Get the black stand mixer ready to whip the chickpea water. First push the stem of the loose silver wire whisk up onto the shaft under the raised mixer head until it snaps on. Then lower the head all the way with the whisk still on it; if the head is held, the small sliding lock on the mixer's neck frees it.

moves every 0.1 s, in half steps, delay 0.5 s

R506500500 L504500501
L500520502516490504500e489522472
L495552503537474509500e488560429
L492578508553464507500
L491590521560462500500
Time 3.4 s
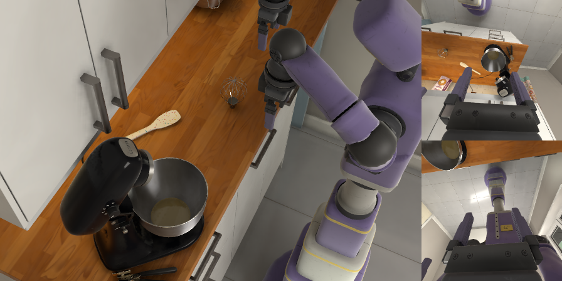C556 R537735482500600500545500589068e589706495 L536728422500600499455500410068e574703387

L493590539557466490500
L496584557551470483500e476596461
L497580571550472477500e485572479
R506500507 L498576585548474469500
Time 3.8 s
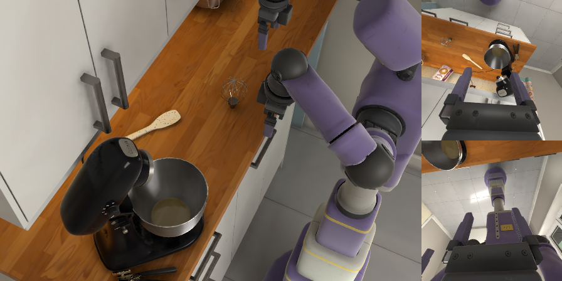C556 R537735482500600500545500589068e589706495 L535736423495598518467515407068e573709379

L500570591545474464500
L499560587538474462500
R506500499 L498550583532476461500
L496542583528478462500
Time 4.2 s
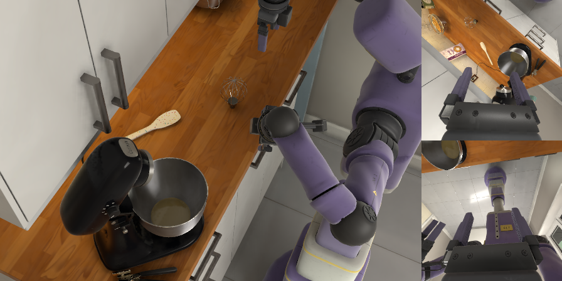C556 R537735482500600500545500589068e589706496 L532756432493583556494555417068e569733365

L496538590525476461500
L499536603521472453500
L500532615520470450500
L499530620518468448500
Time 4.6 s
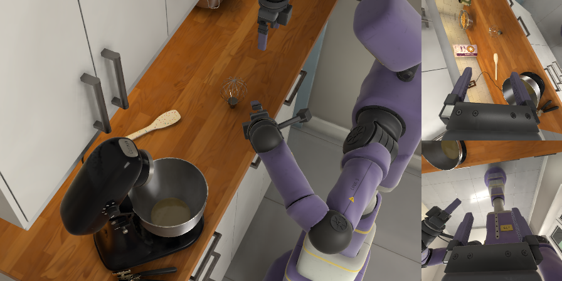C556 R537735482500600500545500589068e589706496 L531771452500562578526576440068e560746366

L499526620516468447500
L499522620511466446500
L498518618507462445500
L496516616504458443500
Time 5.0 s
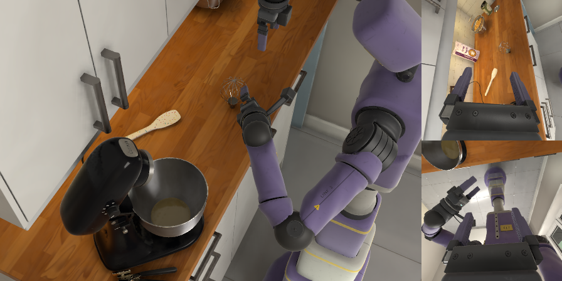C556 R537735482500600500545500589068e589705496 L530779474502545589560571463068e548771379

L496514614502458444500e521524627
L497510612500460449500
L499508589497468462500
L500508543497482480500
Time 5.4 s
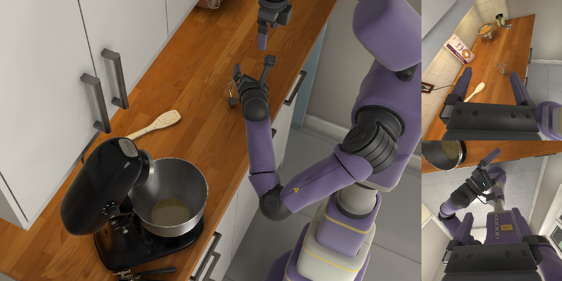C556 R537735482500600500545500589068e589705495 L529784502496534594590543488068e543787403

hold
hold
L498504492
R503502497
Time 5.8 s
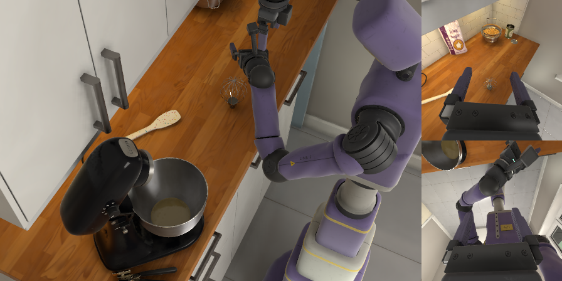C556 R537735483500600500545500589068e589706495 L528785527484535592599505515068e547792431

R504506501e491514506 L500508500
R505514503e488524511 L502514500e496510501
R504522501e486534512 L504522499e496518501
R506528499e486542512 L502528500e497526503
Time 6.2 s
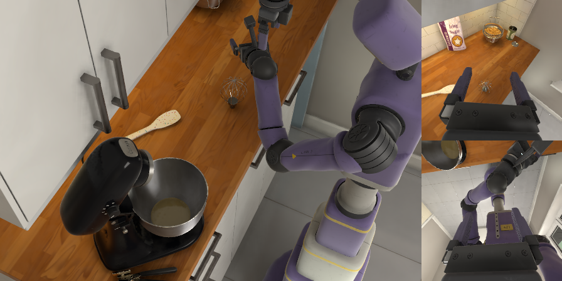C556 R537735482500600500545500589068e589706495 L528785530481537591598500520068e549792438

R506534499e488548509 L501534498e497534503
R504542499e488552509 L503540497e499538502
R504548499e489552513 L503546497e500540502
R506550499e491550515 L504548499e500540502
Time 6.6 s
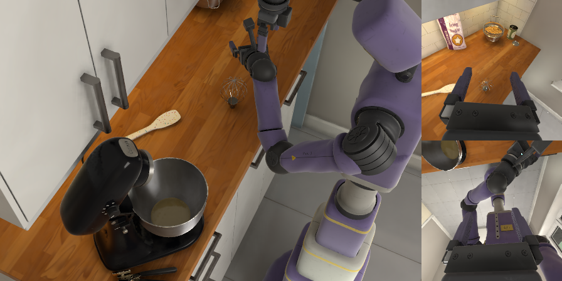C556 R537737483500600500545500589068e588707497 L528788530481537591598500520068e549793438

R506546500e490550511 L504544499e499538502
R504540499e489550505 L504540499e497538503
R504538499e490548502 L504538499e497536503
R504540499e491548504 L501538498e497536503
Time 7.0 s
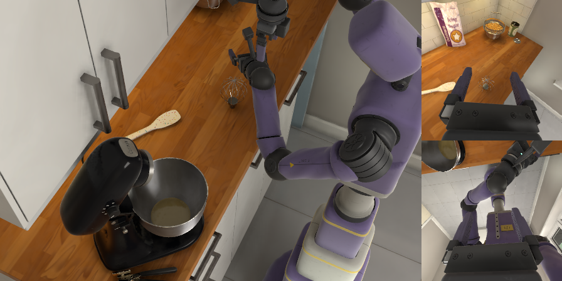C556 R537745483500600500545500589068e587716499 L528796530481537591598500520068e549801438

R506538499e491548504 L501536498e497536503
R506536499e490548500 L504534499e497536505
R504540499e490548502 L504538499e497538505
R504540499e490548502 L504538499e497538503
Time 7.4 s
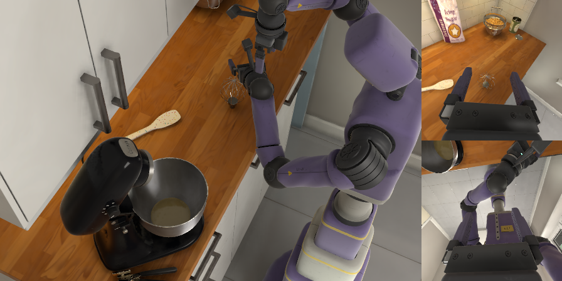C556 R537755483500600500545500589068e586727502 L528807530481537591598500520068e549810437

R504542499e491548504 L504540499e497538503
R504540499e491548504 L504540499e497538503
R504538499e492546502 L501538498e497538503
R504538499e492546502 L501536498e497538505
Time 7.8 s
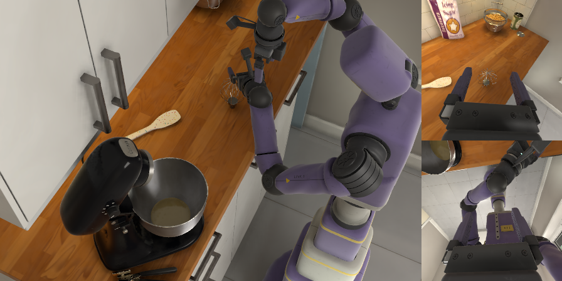C556 R537764482500600500545500589068e585736503 L528815530481537591598500520068e549819438

R504538499e490546502 L504536499e497538505
R504538499e490546502 L504536499e497536505
R504538499e492546502 L504536499e495536503
R504540499e491548504 L504540499e497538503
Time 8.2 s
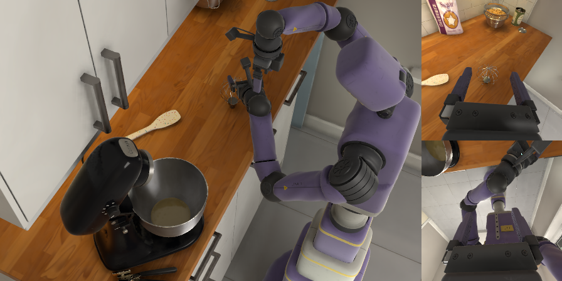C556 R537773483500600500545500589068e584746504 L528824530481537591598500520068e549828438

R504540499e491546504 L502538500e497538503
R504538499e492544502 L501534498e497536505
R504538499e492546502 L503536497e497538503
R506540499e491548504 L504540499e497540503
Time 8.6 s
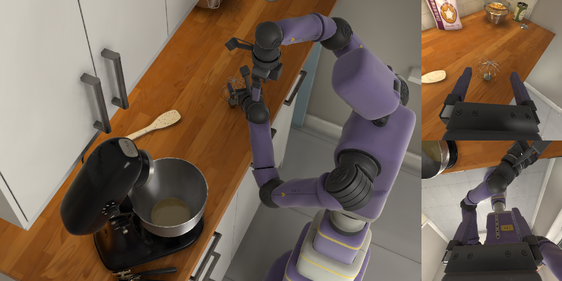C556 R537782483500600500545500589068e583755505 L528833530481537591598500520068e548837438

R504540499e491548504 L502540500e497540505
R504538499e490548502 L504538499e497538503
R504536499e490546500 L504536499e495538503
R504540499e490548502 L501538498e497540503
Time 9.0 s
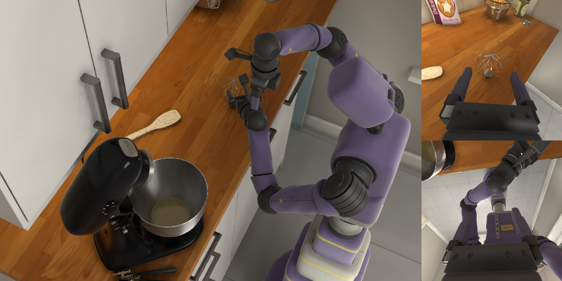C556 R537790483500600500545500589068e582764506 L528841530481537591598500520068e548846438

R504540499e491548504 L501538498e497540503
R504538499e491548504 L504538499e495538503
R504538499e488548503 L504536499e495538505
R504538499e490548502 L502536500e495540505
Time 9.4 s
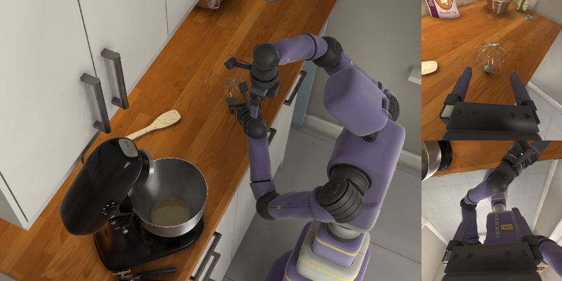C556 R537799483500600500545500589068e581774508 L528850530481537591598500520068e548856438

R504532499e491544498 L502532500e493538506
R504524499e493536496 L504522499e494532508
R505518497e495526497 L503514497e495522505
R506510499e496514499 L503508497e497510503
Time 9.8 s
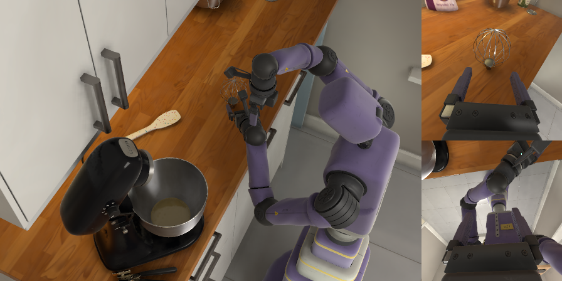C556 R537808483500600500545500589068e580784509 L528859530481537591598500520068e547865438

R504504499
hold
hold
E500499
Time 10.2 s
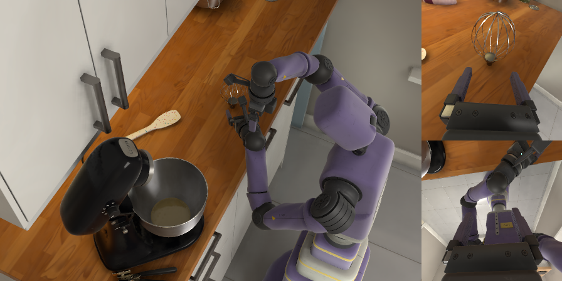C556 R537814483500600500545500589068e579793509 L528865530481537591598500520068e546874439

L502500500 E501486
E503459
E505426
E507399
E507389
E507397
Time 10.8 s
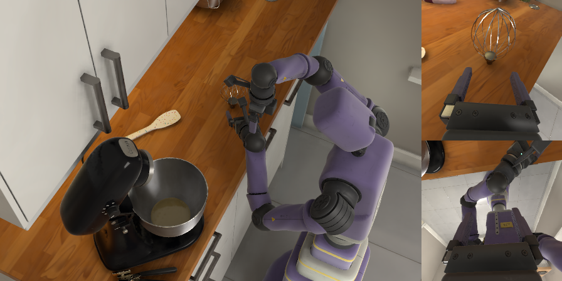C556 R537815483500600500545500589068e579794509 L528866530481537591598500520068e546875439

E505424
hold
hold
hold
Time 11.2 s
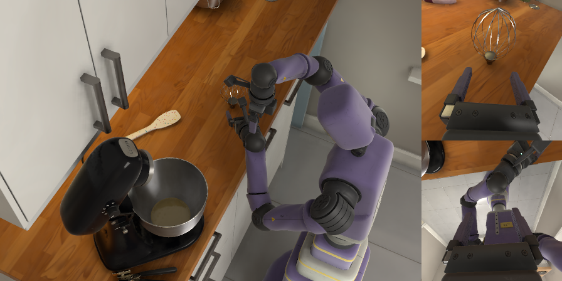C556 R537815483500600500545500589068e579794509 L528866530481537591598500520068e546875439

hold
hold
hold
hold
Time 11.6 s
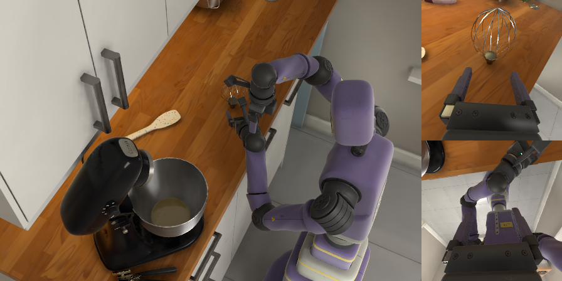C556 R537815483500600500545500589068e579794509 L528866530481537591598500520068e546875439

L495520526
L488540553
L488544562
L490540559
L493530548
L495518536
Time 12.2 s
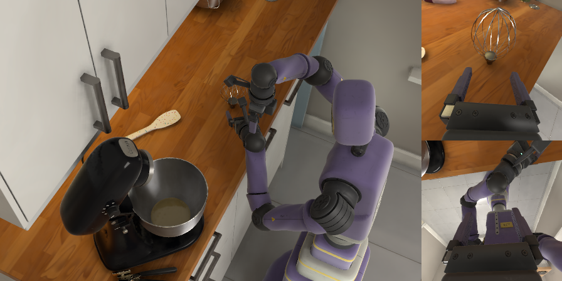C556 R537815483500600500545500589068e579794509 L528866530481537591598500520068e546875439

L495510527
L498508521
hold
hold
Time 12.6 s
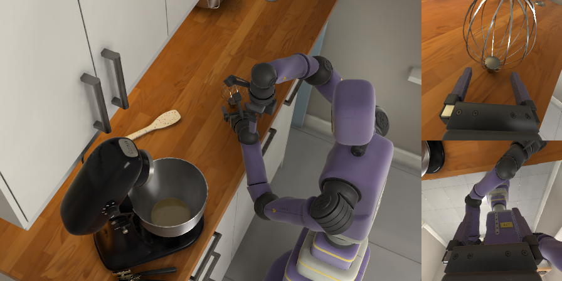C556 R537815483500600500545500589068e579794509 L525875543481538591598500520068e548872448

L502498498
hold
L504498497
L504498497500500500460
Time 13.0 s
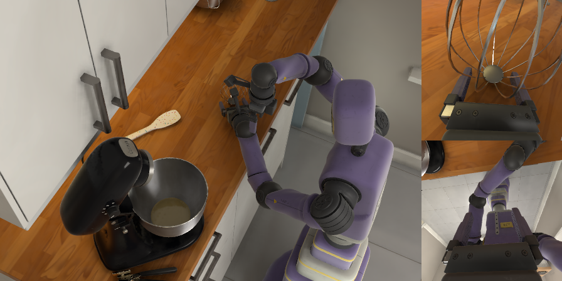C556 R537815483500600500545500589068e579794509 L523879550481537591598500520068e549868454

L504498497498500500460
L504498497500500500460
L504498497500500500460
L503498495500500500460
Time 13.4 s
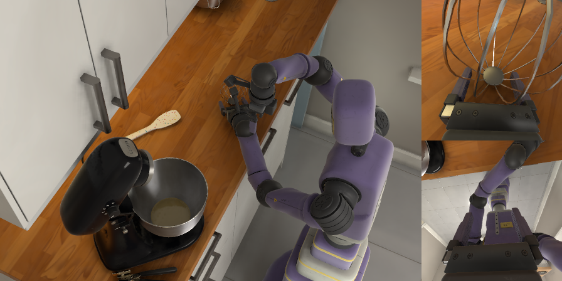C556 R537815483500600500545500589068e579794509 L523879551481537591598500520068e550868455

L503496495500500500463
hold
hold
L504498497
hold
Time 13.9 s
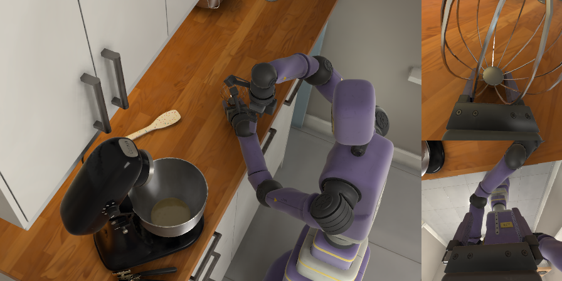C556 R537815483500600500545500589068e579794509 L523879551481538591598500521037e550868455

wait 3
L503496495
L505494495
L505496495
hold
hold
L498466492
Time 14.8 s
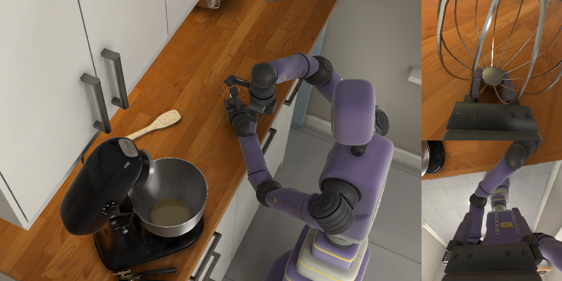C556 R537815483500600500545500589068e579794509 L523879551481538591598500521033e550868455

L491434484498502502500
L476422464491510506500
L462420444484520513500
L455424431474532524500
L453426422468542531500
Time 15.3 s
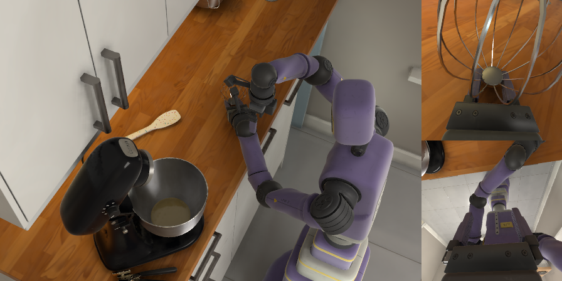C556 R537815483500600500545500589068e579794509 L523879550481538591598500521033e550868454

L452428416471546537500
L452430412475544540500
L453432408480542543500
L452436406485540546500
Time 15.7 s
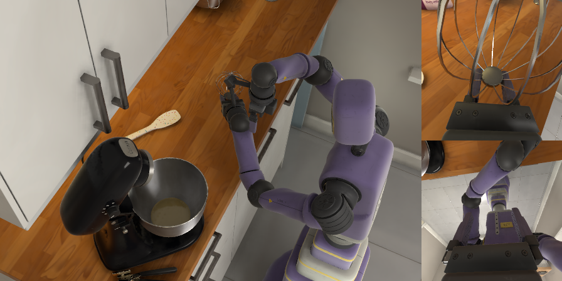C556 R537815483500600500545500589068e579794509 L518864543486543589599506513033e541861450

L454440405489536547500
L456442403493532548500e487468458
L455444401500528551500
L455446399505524554500
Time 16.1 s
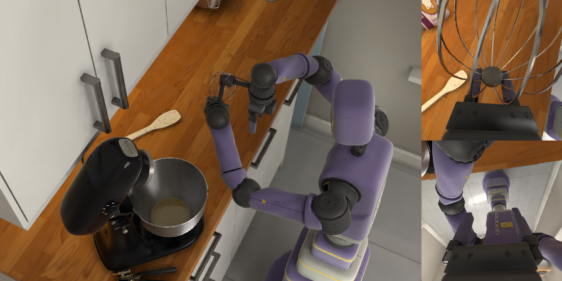C556 R537815483500600500545500589068e579794509 L507849525499560580592531478033e530845442

L457448397508516560500
L460450396510510561500
L462454395513502563500
L463456399515496566500
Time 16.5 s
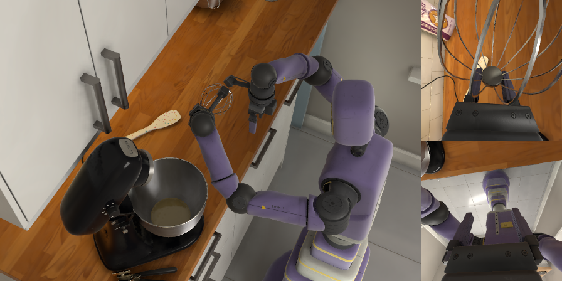C556 R537815482500600500545500589068e579794509 L496835504497567574566557452033e526835432

L466460405515488566500
L472464410515480564500
L475468417515472562500e537538431
L477470427512468561500
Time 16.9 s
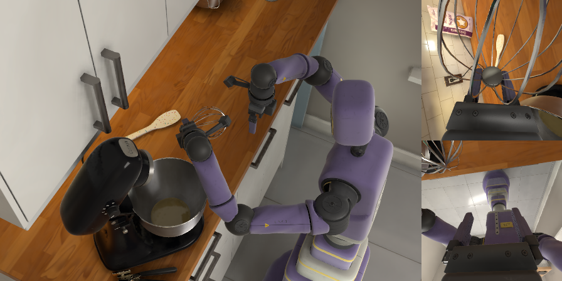C556 R537815482500600500545500589068e579794509 L487824481479558579528581448033e525835415

L479472437510466557500
L484476450508466549500
L492484473506478529500
hold
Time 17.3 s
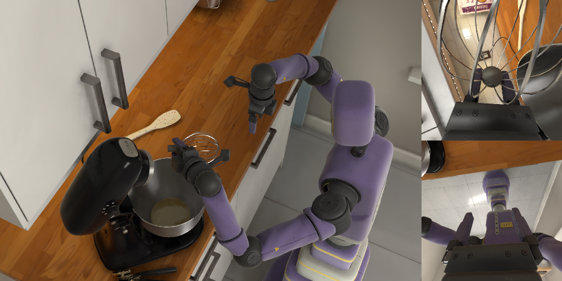C556 R537815482500600500545500589068e579794510 L479815460449531581489590458033e531841395

hold
hold
hold
hold
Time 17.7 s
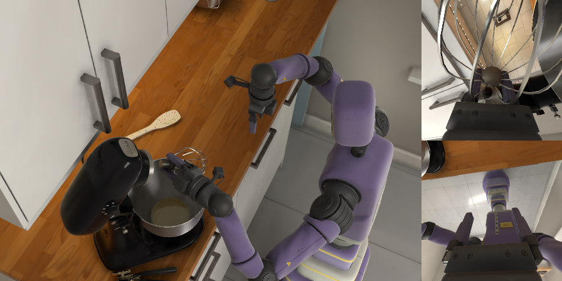C556 R537815482500600500545500589068e579794510 L474810446425498566461582458033e539847384

L504500501
L505500503
hold
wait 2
L488488500502500498500
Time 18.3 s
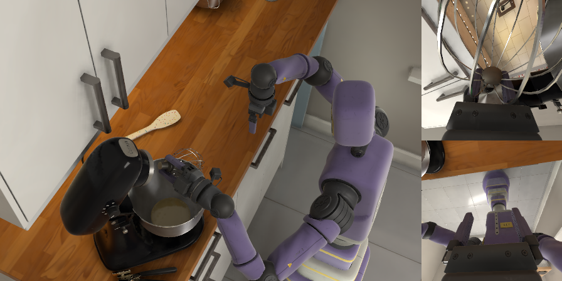C556 R537815482500600500545500589068e579794510 L474809445423494563459581457033e539848384

L471480498503500495500
L473480495501500496500
L480482492
L488484492
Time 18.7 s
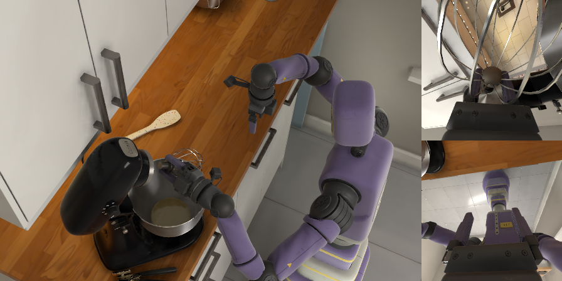C556 R537815482500600500545500589068e579794510 L474809445423494563459581457033e539848384

L493486493
L495490497
L495492497
L493492495
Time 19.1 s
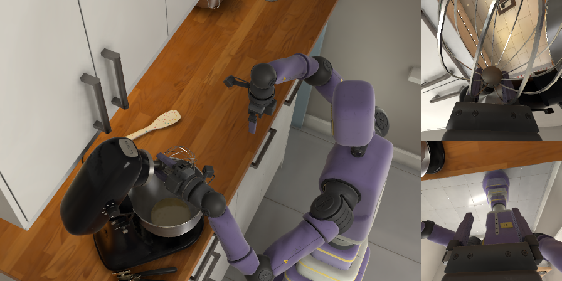C556 R537815482500600500545500589068e579794510 L468806444423496563462582458033e536846387

L493492495
L493492497
hold
hold
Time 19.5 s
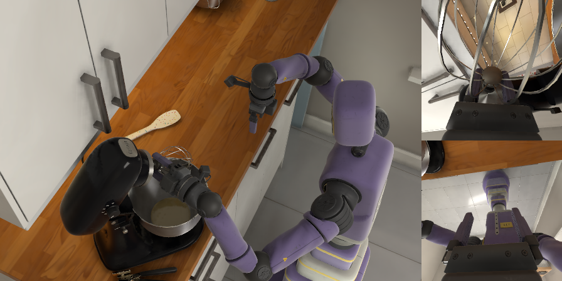C556 R537815482500600500545500589068e579794510 L466804443423496564461582458033e535845388

L500498498
L502500500
L495494497
L489488494
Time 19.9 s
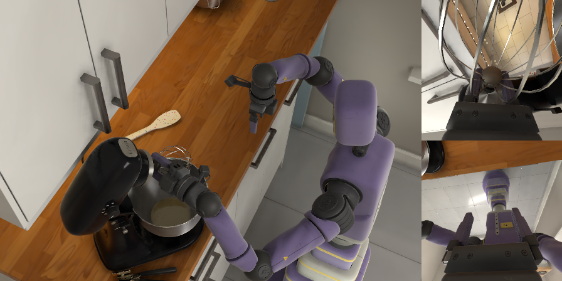C556 R537815482500600500545500589068e579794509 L466804443423497564462582458033e535844389

L487488495
hold
hold
hold
